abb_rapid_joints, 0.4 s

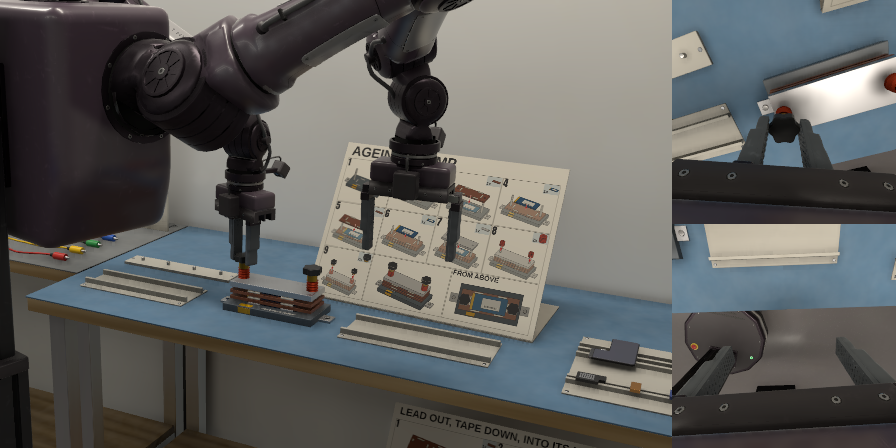R joints -31 128 28 122 -65 22 127, 410 -298 202, 0 0 -100, 31 -95 0, 110. L joints 111 17 -128 100 -56 15 -17, 464 77 92, -1 1 -100, -13 -99 0, 31. Torso joints 731. Base. Camera -566 -924 549, 76 59 -27, 62 -78 4
T_ROB_R: MoveAbsJ [-30.9,127.5,27.8,121.6,-65.0,21.7,127.3], vmax, fine, tool0;
T_ROB_R: g_MoveTo 110.0;
T_ROB_L: MoveAbsJ [110.8,17.0,-127.6,99.9,-56.4,14.7,-17.0], vmax, fine, tool0;
T_ROB_L: g_MoveTo 31.4;
Set_torso [730.8];
Set_base [0.0,0.0,0.0];

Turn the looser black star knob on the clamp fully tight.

T_ROB_R: MoveAbsJ [-31.0,127.6,27.9,121.5,-64.9,21.6,127.3], vmax, fine, tool0;
T_ROB_L: MoveAbsJ [111.0,17.1,-128.1,99.9,-55.8,14.8,-70.1], vmax, fine, tool0;
T_ROB_L: g_MoveTo 22.7;
Set_base [-0.1,0.0,0.0];
